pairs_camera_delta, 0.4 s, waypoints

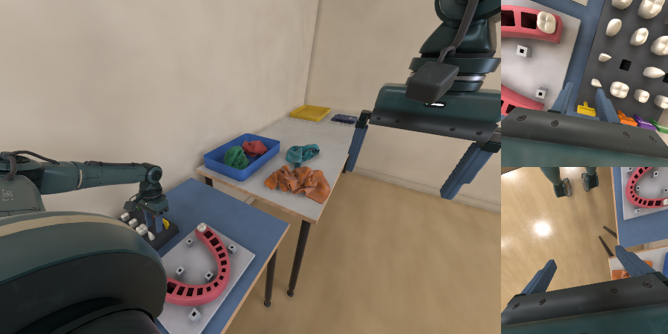R 219 11 276, 0 85 52, -82 -30 49, 110. L -352 215 669, -10 93 34, -87 -25 42, 43. Base. Camera 646, 0 -85 -52

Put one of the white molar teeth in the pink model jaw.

R: position x=+0 y=+0 z=+0 | L: position x=-50 y=+6 z=-10 rotation rx=-2.9 ry=+20.1 rz=+15.1 | base forward=+0 left=+0 turn_left=+0.0
